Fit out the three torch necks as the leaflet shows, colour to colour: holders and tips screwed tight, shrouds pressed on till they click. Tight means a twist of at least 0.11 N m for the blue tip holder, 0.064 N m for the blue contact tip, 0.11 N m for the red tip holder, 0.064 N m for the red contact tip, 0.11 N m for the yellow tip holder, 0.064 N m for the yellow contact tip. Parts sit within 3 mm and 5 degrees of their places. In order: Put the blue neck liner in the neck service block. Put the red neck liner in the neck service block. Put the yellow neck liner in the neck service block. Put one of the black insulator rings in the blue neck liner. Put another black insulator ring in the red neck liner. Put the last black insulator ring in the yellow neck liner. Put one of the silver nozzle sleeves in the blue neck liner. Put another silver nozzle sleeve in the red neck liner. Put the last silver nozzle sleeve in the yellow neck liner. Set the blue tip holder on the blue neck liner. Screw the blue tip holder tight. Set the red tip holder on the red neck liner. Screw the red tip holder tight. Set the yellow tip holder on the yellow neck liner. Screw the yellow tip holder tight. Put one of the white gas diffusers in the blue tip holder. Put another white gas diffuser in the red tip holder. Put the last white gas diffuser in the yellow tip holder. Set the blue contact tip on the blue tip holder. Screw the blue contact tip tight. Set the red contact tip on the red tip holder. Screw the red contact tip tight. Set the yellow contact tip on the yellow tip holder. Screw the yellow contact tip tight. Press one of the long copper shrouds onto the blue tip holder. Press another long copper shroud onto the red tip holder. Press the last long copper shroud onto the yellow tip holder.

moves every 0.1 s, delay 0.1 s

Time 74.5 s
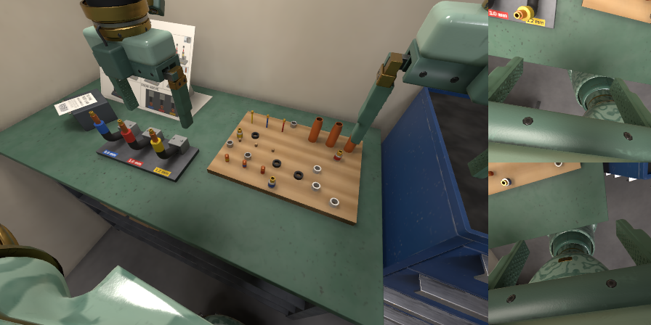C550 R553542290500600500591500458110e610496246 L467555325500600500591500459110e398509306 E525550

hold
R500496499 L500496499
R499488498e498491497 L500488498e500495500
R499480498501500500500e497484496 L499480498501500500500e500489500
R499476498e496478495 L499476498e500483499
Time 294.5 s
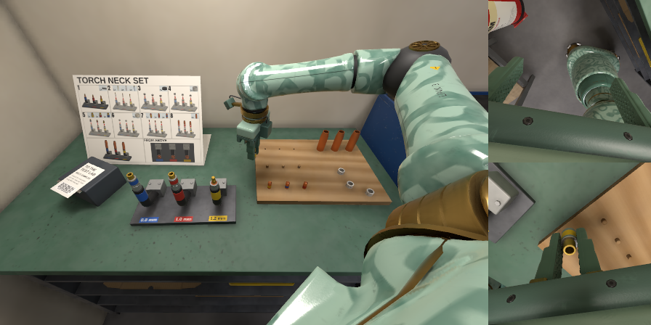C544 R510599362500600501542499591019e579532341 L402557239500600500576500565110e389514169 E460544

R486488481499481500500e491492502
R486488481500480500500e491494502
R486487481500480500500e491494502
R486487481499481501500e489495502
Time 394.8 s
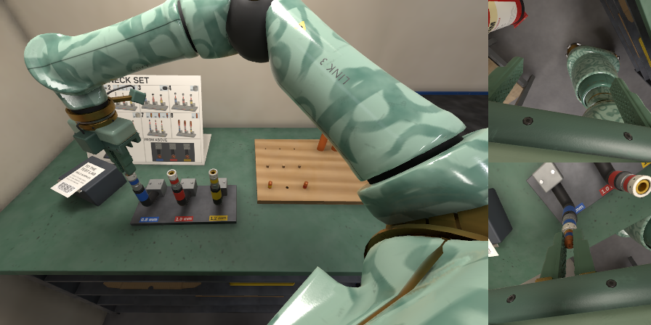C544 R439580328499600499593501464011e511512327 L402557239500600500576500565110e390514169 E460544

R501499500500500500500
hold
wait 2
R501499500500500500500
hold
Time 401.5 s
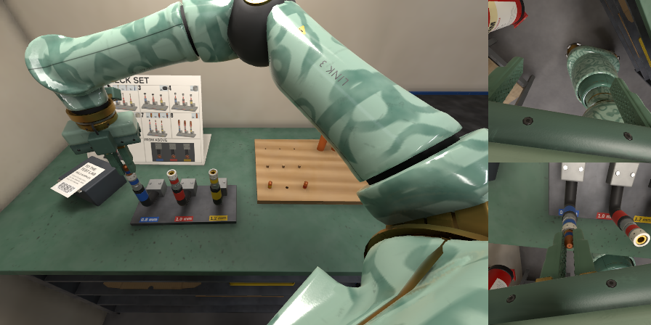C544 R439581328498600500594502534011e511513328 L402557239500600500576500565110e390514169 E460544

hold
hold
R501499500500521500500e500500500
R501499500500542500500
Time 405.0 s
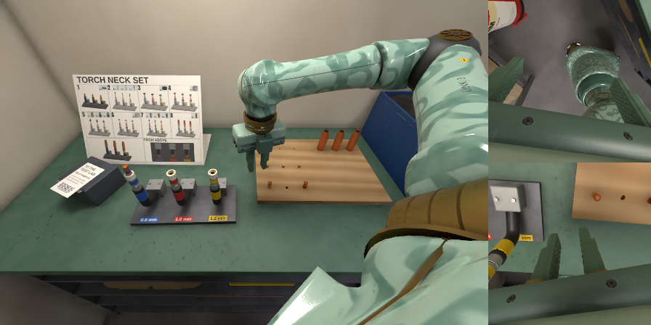C544 R515594344499600500594501533025e585528338 L402557239500600500576500565110e390514169 E460544

R551523509500488499500
R551523509500489499500
R550522510500492499500
R545521509500495499500
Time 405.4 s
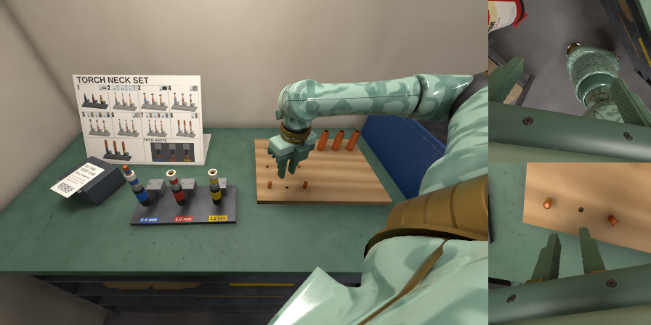C544 R533603347499600500588501547025e603539328 L402557239500600500576500565110e390514169 E460544

R539519507
R528516505
R517511503
R507506502
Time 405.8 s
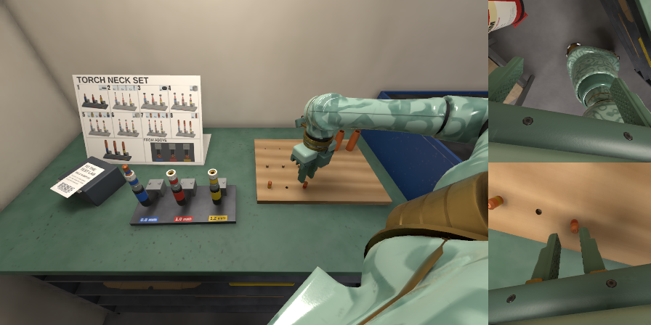C544 R550611351500600500586500551025e613544318 L402557239500600500576500565110e389514169 E460544

hold
R500500500
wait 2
R500503499
R500506499
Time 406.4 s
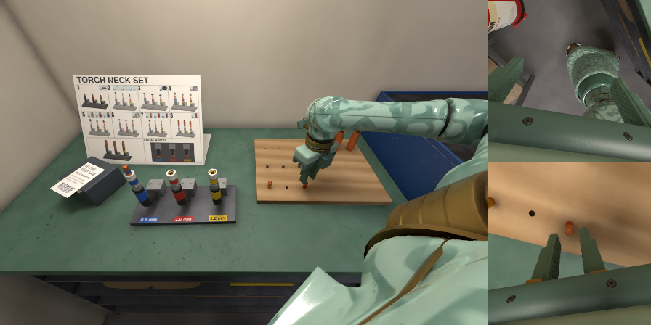C544 R551613351500600500586500550025e614545317 L402557239500600500576500565110e390514169 E460544

R501512500
R501515500
R500514500
R500509500
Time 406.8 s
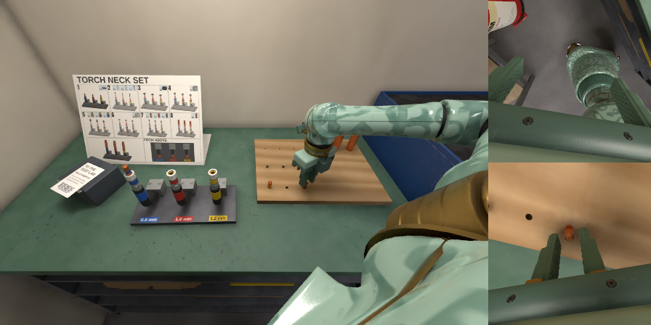C544 R552617351500600500586500550025e613544318 L402557239500600500576500565110e390514169 E460544

R500504499
R500501499
hold
R500500500500500500475
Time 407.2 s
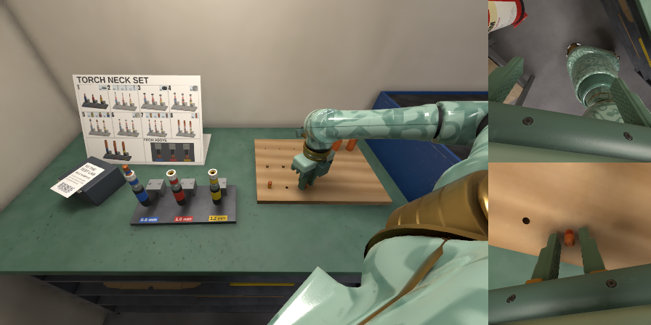C544 R551620351500600500586500550025e613544318 L402557239500600500576500565110e390514169 E460544

hold
hold
hold
hold
hold
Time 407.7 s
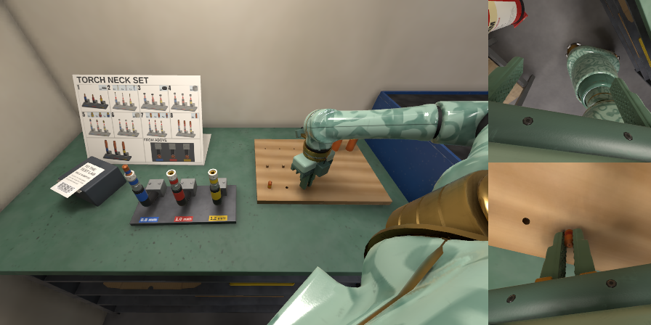C544 R551620351500600500586500550011e613544318 L402557239500600500576500565110e390514169 E460544

R500493500
R500485500
R498475499
R493467498500499500500
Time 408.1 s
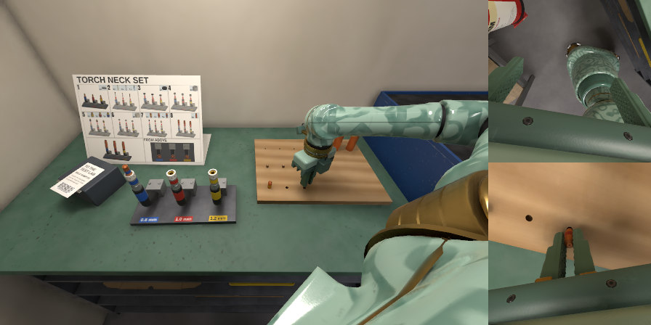C544 R551616351500600500586500550011e613544317 L402557239500600500576500565110e390514169 E460544

R480466495500493500500
R466470492500486500500
R457473490500482500500
R455475489499481500500
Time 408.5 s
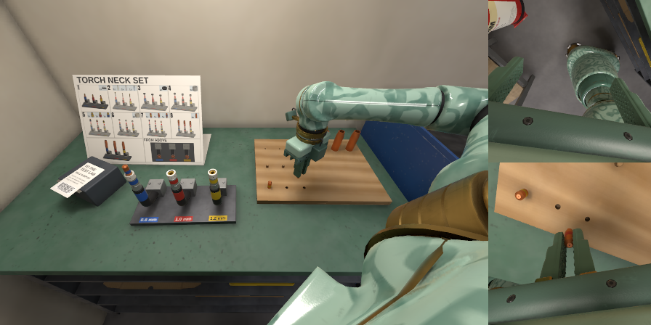C544 R544604349500600501581500559011e610542321 L402557239500600500576500565110e389514169 E460544

R455476489499481501500
R455476489500481501500e465481526
R455476489500481501500e462477524
R455476489500481501500
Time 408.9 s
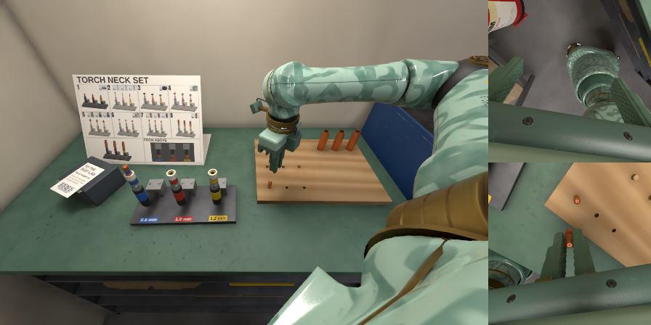C544 R522593344500600501559500581011e597535333 L402557239500600500576500565110e390514169 E460544

R455476489499481501500
R455476489500481501500
R455476489500481501500
R455476489500481500500
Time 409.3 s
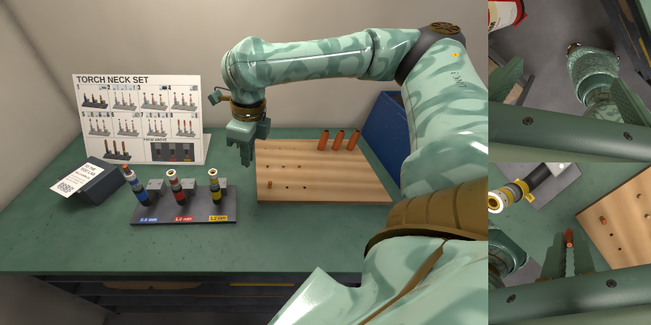C544 R506584339499600500538500593011e579526340 L402557239500600500576500565110e390514169 E460544

R454479489500481500500
R452484489500482501500
R451490488500483501500
R451494488500485501500
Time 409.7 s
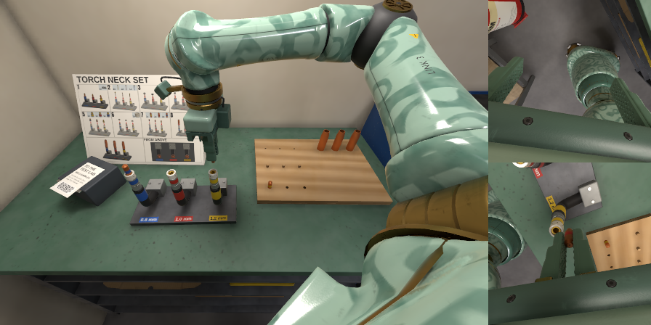C544 R484575334499600499508501600011e559519343 L402557239500600500576500565110e390514169 E460544

R454498489500491501500
R460500490
R471503493
R483505496
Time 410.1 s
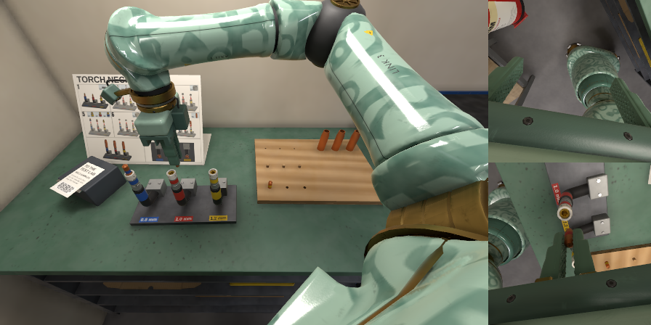C544 R466574329500600499497501600011e539518341 L402557239500600500576500565110e390514169 E460544

R493504499
hold
R500500500
hold
hold
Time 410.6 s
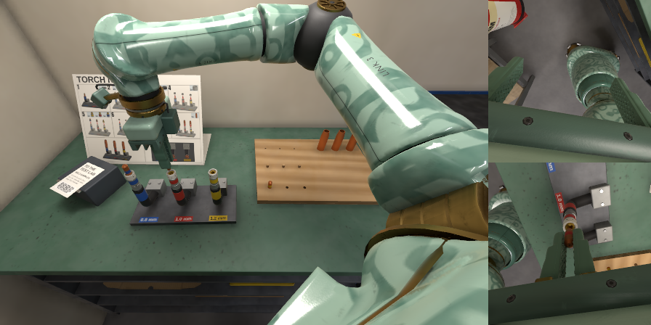C544 R462575328499600499497501600011e535519341 L402557239500600500576500565110e390514169 E460544

hold
R501501500
R501502500
R501504500
R502506500
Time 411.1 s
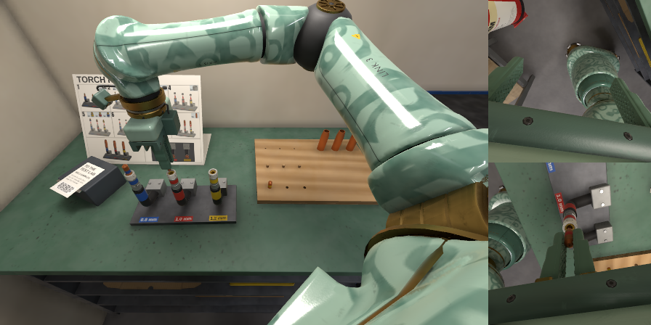C544 R462576329499600499497501600011e535519341 L402557239500600500576500565110e390514169 E460544

R501505500
R501503500
R500501499
R500501499
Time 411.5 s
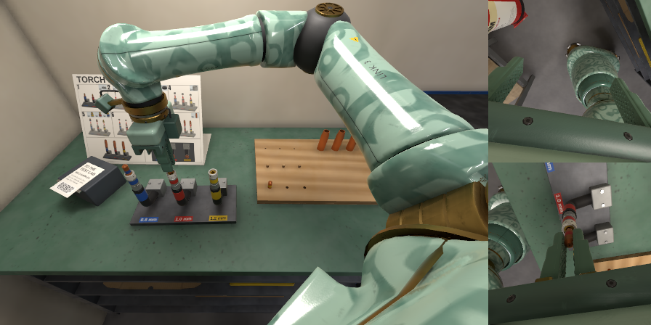C544 R463578329499600499497501600011e535520341 L402557239500600500576500565110e390514169 E460544

hold
R501501500
hold
R501501500
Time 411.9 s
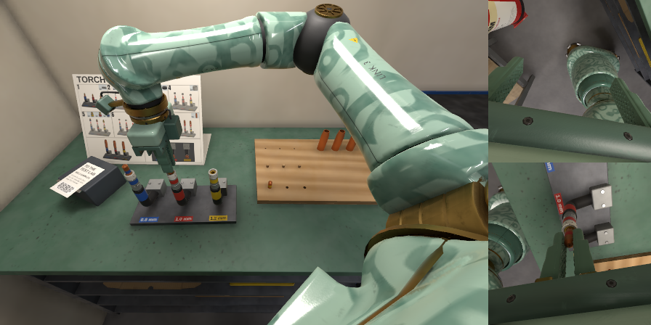C544 R463579329499600499497501600011e535520341 L402557239500600500576500565110e390514169 E460544

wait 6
R501500500
hold
hold
hold
R501501500
R501502500500503500500
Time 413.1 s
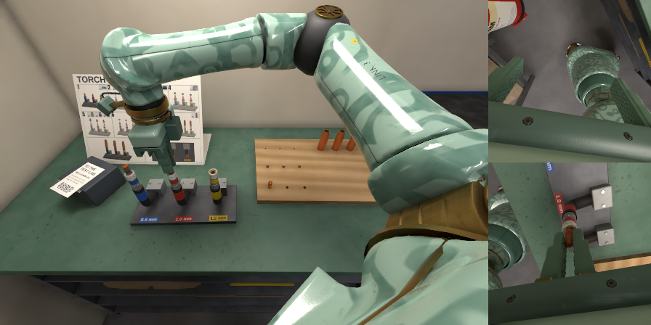C544 R463579329499600499497501600011e535521342 L402557239500600500576500565110e390514169 E460544

R501501500500520500500
R501501500500538500500
R501501500500548500500
R502501500500551500500
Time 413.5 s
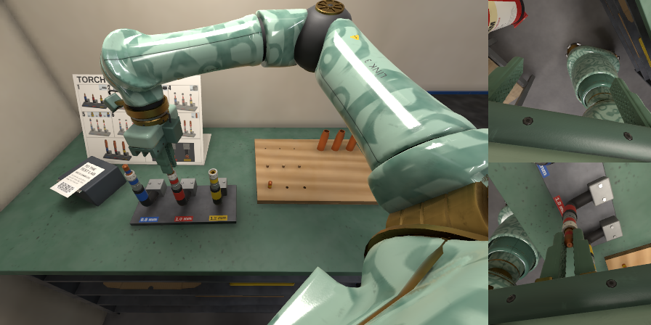C544 R463579329498600499524501597011e535519341 L402557239500600500576500565110e390514169 E460544

R502501500500551499500
R502501500500551499500
R502501500500551500500
R502501501500551500500
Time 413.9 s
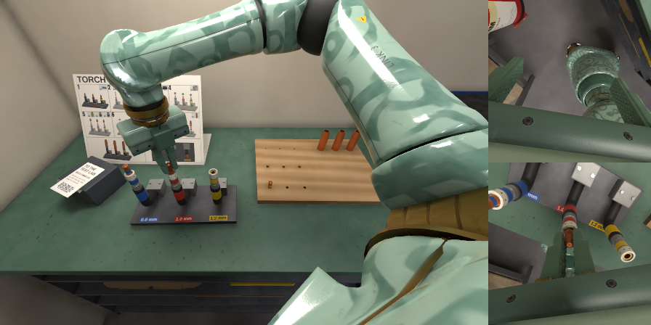C544 R463579329498600499582502557011e534512338 L402557239500600500576500565110e390514169 E460544

R502501501500551499500
R503501501500550499500e497489494
R503500501500551499500
R503500501500548499500
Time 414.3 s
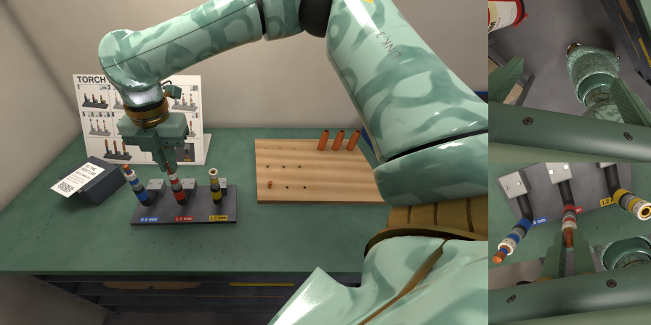C544 R462579329498600500599502488011e533505335 L402557239500600500576500565110e390514169 E460544

R503500501500531499500
hold
hold
hold
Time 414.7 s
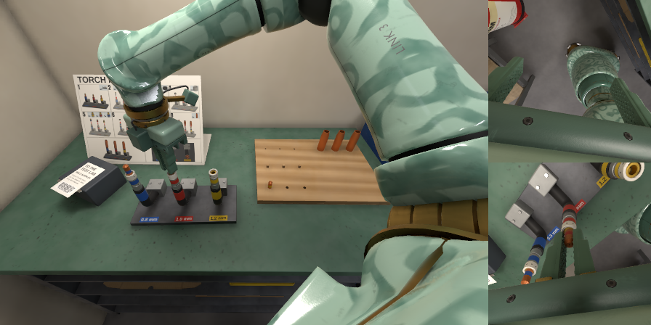C544 R462580329498600499584501446011e532502333 L402557239500600500576500565110e390514169 E460544

R501499500500500500500
hold
hold
hold
R501499500
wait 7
R502500500500479500510
R503500500500457500500
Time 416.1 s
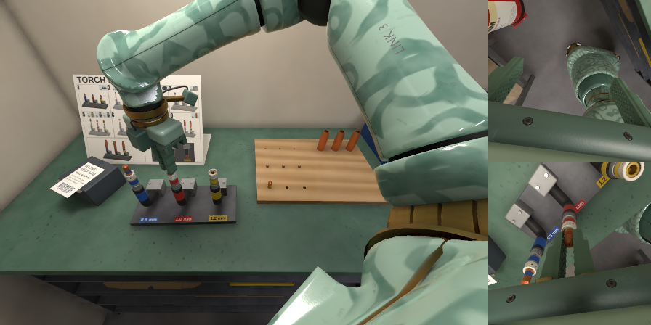C544 R462580329498600499584501446011e532502333 L402557239500600500576500565110e390514169 E460544

R503500500500446500500
R501500500500445500500
R500500500501446500500
R499500500501445500500
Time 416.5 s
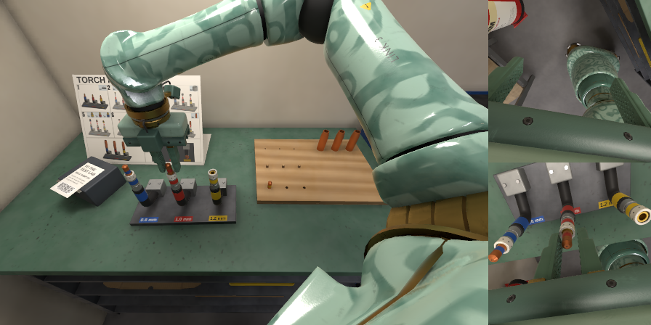C544 R463580329499600499599501512021e534509337 L402557239500600500576500565110e390514169 E460544

R500500500500446500500
R500500500500445500500
R500500500500446500500
R500500499500445500500
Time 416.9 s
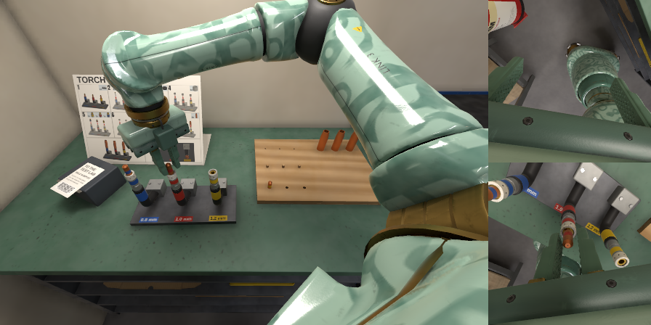C544 R463580329499600500562501579021e535517340 L402557239500600500576500565110e390514169 E460544

R500500499500446500500
R501500499500445500500
R500499500501445500500
R500499500501446500500
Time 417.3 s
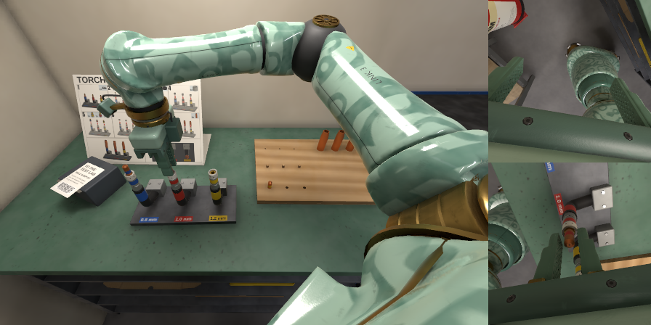C544 R463580329499600499487501599021e535525342 L402557239500600500576500565110e390514169 E460544

R500500499500446500500
R500500500500448500500
R500500500500460500500
R501500500501473500500
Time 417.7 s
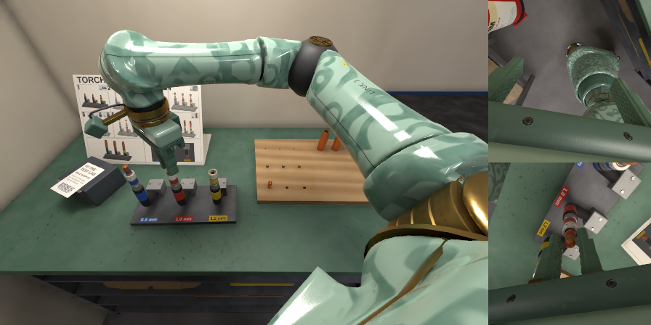C544 R463580329499600499421499562021e535532343 L402557239500600500576500565110e390514169 E460544

R501500499501481500500
R500499499500482500500
R500499500500482500500
R500500500500480500500
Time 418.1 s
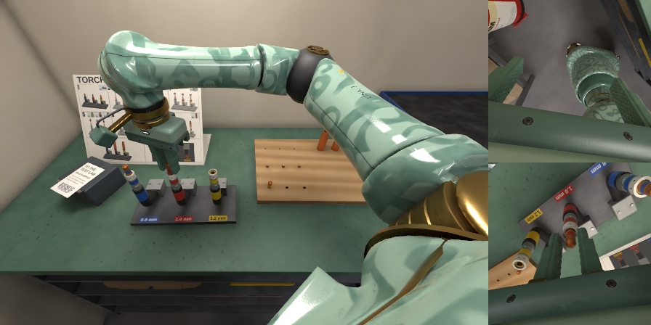C544 R463580329499600499405499531021e534535344 L402557239500600500576500565110e390514169 E460544

R500500499500468500500
R500500499500454500500
R500499500500447500500
R501499500501446500500e497520499
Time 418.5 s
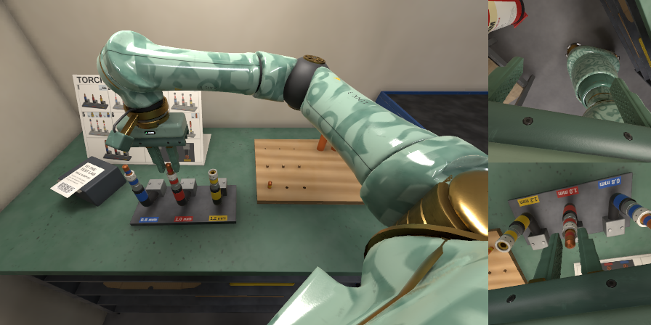C544 R463580329499600499401499485021e533539344 L402557239500600500576500565110e390514169 E460544

R501500499501445500500
R500500499500445500500
R500500500500446500500e496511498
R500500500500447500500e499504499
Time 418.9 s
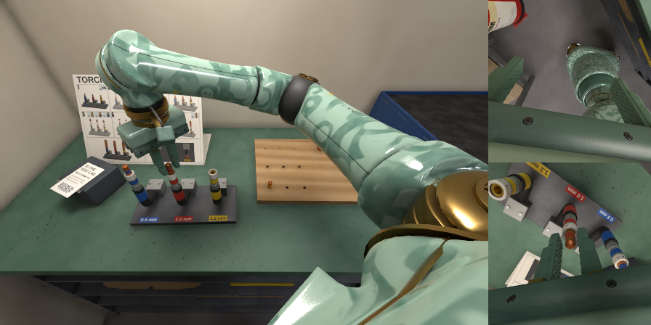C544 R463580329499600499441498419021e532547343 L402557239500600500576500565110e390514169 E460544

R500500499501446500500e498501499
R500499499501445500500e500499500
R501500499500446500500
R501499500500450500500
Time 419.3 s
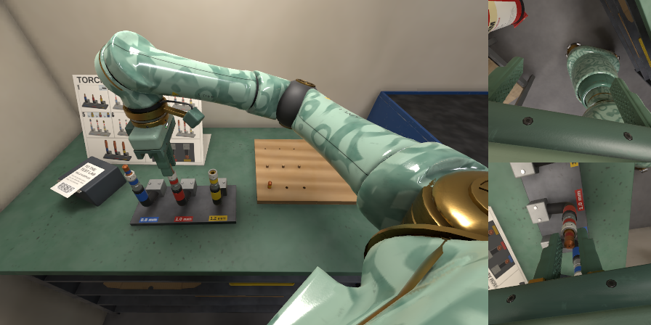C544 R463580329499600500516500401021e531548343 L402557239500600500576500565110e390514169 E460544

R500500500500466500500
R500499500500486500500
R500499500500497500500
R501499500500499500500
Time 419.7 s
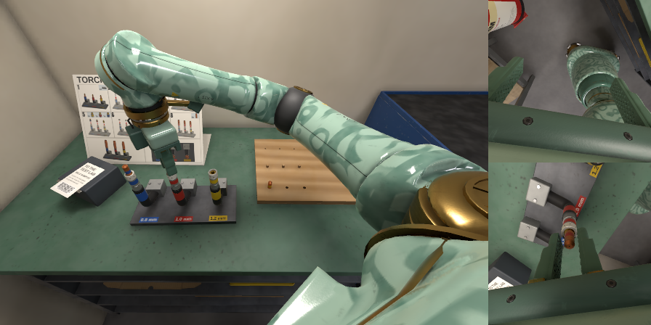C544 R463580329499600499561500421021e530551342 L402557239500600500576500565110e390514169 E460544

R501500500500499500500
R500500500500502500479
R500500499500521500500
R501499499500542500500
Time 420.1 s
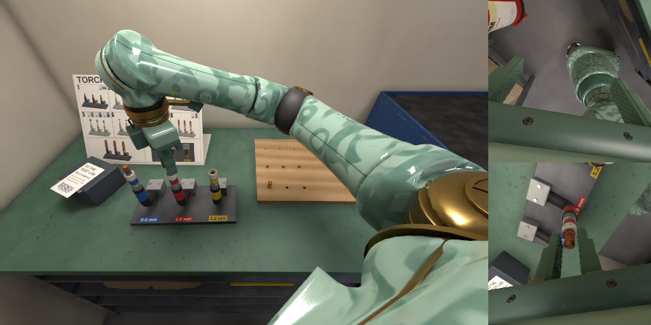C544 R463580329499600499561500421011e530551342 L402557239500600500576500565110e390514169 E460544

R501500499500553500500
R501500499500555500500
R501500500500556500500
R501500500499555500500
